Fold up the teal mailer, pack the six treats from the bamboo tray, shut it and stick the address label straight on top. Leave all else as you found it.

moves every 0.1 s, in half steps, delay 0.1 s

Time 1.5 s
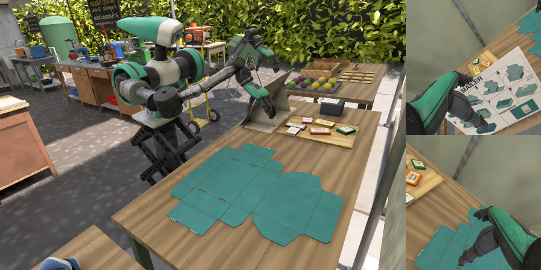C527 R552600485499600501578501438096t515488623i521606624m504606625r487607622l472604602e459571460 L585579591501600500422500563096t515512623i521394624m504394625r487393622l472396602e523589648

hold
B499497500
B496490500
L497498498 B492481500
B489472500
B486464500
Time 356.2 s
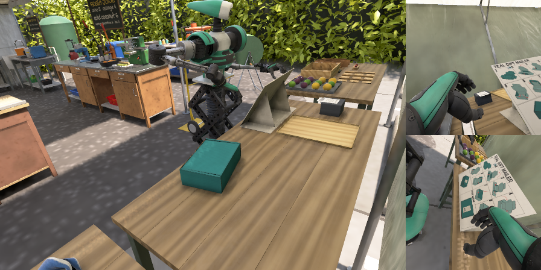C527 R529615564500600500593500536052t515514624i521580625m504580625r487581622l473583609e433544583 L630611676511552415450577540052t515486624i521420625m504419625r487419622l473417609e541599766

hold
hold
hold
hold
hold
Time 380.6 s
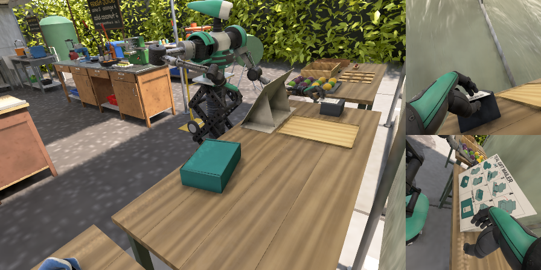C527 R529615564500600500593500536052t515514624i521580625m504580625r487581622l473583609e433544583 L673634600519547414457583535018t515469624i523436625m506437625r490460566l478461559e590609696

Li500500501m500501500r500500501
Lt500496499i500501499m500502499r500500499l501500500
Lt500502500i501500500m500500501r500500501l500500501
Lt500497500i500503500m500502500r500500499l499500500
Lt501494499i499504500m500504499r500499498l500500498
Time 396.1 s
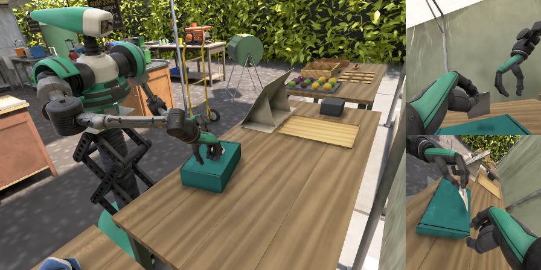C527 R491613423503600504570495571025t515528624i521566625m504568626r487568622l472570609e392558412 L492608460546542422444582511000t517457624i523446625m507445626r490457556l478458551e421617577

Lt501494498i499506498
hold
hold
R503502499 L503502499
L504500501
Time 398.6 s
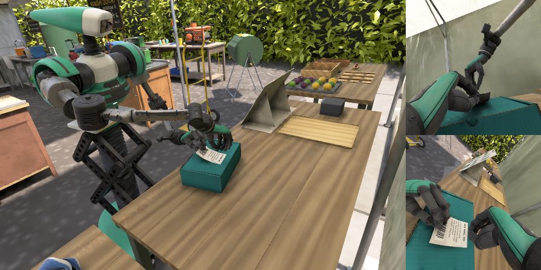C527 R503620451503600504570495571003t516541622i521557625m504558625r487560622l472562609e404560423 L486626462550537422451587509000t516458624i523447625m507445626r490457556l478458551e422616581

hold
R500498500 L500498500
L497498501
R500498500 L497498501
hold
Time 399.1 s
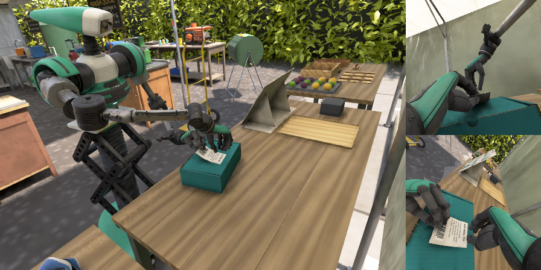C527 R503620451503600504570495571011t515534624i521560625m504560626r487560622l472562609e404560423 L486626462550537422451587509000t516458624i523447625m507445626r490457556l478458551e421616581

hold
R499520502
R499542502
R500546500
R500538500
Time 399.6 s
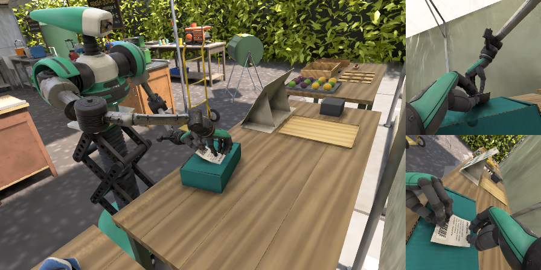C527 R503627451503600504570495571011t515534624i521560625m504560626r487560622l472562609e404564424 L486626462550537422451587509000t516458624i523447625m507445626r490457556l478458551e421616581

R500528500
R500520500
hold
R499508502t499500500
Lt501492497
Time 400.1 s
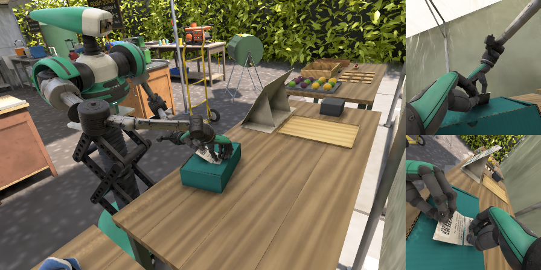C527 R503630451504600504570495571011t516534624i521560625m504560626r487560622l472562609e405566425 L486626462550537422451587509000t516458624i523447625m507445626r490457556l478458551e421616581

Lt501490496i499507497m499503499
Lt500494498i500504499m500502500
Lt500498500i500501500m500501500
Lt500501500i500499500m500499500
Rt499500501 Lt500501500i499499500
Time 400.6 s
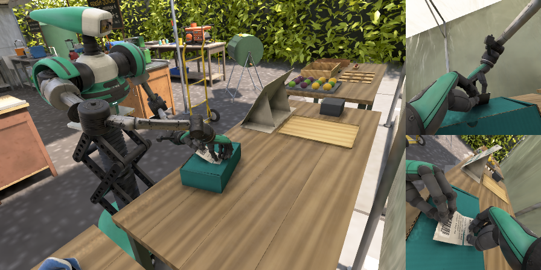C527 R503630451503600503570495571011t515534624i521560625m504560626r487560622l472562609e405566426 L485626462550537422451587509000t516458624i523446625m507445626r490457556l478458551e421616581

Lt500502500i499498500m500498500
Lm500498500
Lt501501500i500499500
Rt499499500
Lt501502500i500499500m500498500
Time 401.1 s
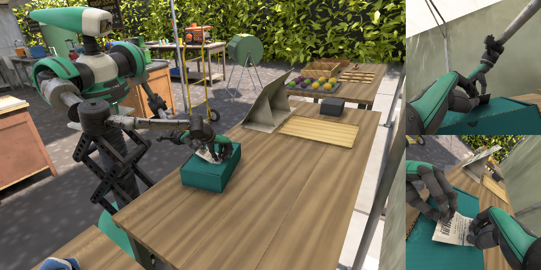C527 R503630451503600503570495571011t515534625i521560625m504560626r487560622l472562609e405566425 L485625462550537422451587509002t516461624i522445625m507442626r490457556l478458551e421616581

Lt501503500i500498500m500497500
Lt501503500
Rt498499499 Lt501503499
Lt501503499i500498500m500499500r500500501
Lt501505499i501496500m500498499r500501502l500501501
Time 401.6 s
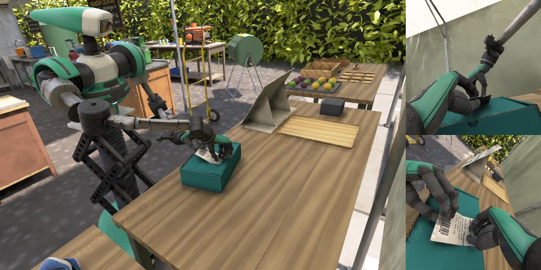C527 R503630451503600504570495571011t515534624i521560625m504560626r487560622l472562609e405566426 L486626462550537422451587509010t516465624i522442625m507439626r490457556l478458551e421616581

Lt500505500r500502506l501502505
R498508499t499499500i500499500 Lt500504500i501497500r500501504l500501504
Rt500505499i500497499m500498499 Lt500505500i501496500m500497500l500501503
Rt501511497i500494498m500497498 Lt500505500r500502503l501502503
Rt501514495i500493497m500496498 L499500502r500502504l501501503
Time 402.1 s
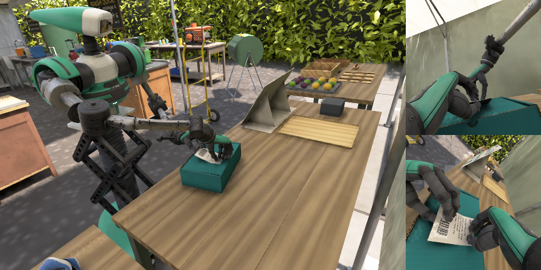C527 R503630451503600503570495571009t515535623i521557625m504559625r487560622l472562609e405566425 L486626462550537422451587509021t515472623i524437625m507436625r490459561l478461555e421616581

Rt501511496i500495498 L488498507t501501501
Rt500504499i500498500 L476496515r500500502l500500501
L468494519t501498501l500500501
Rt499491503i500507502m500505502 L471494521503502499500t500497500r500499501
Rt500491503i500508502 L483492522513508499500t500497500r500499501l500499501
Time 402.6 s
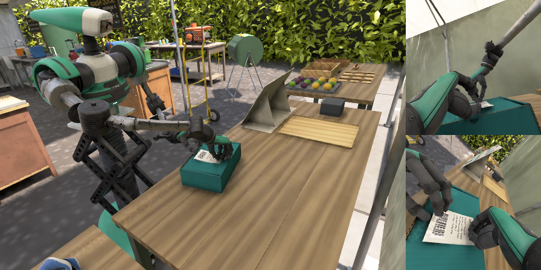C527 R503631451504600504570495571000t515542622i521554624m504556624r487560622l472562609e405566425 L479625466550538422451586511023t515473625i524436625m507435625r490460565l478462559e417616586

Ri500509503 L493490524523514498500
Rt500492503m500502501 L502490526528518497500
Rt500492503 L506488523528520497500e498492532
Rt500492502i500504501 L507486519526520498500
L504486515524520497500
